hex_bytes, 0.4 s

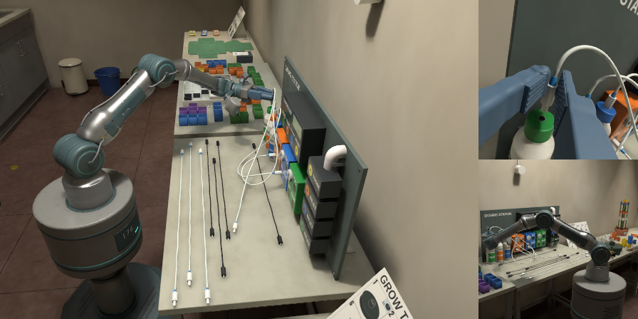R 143 614 1397, 92 1 -39, -39 0 -92, 11. Base. Camera 849, 0 56 83, 100 -1 0

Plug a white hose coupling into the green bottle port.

8067FF802800800800FFF800800800
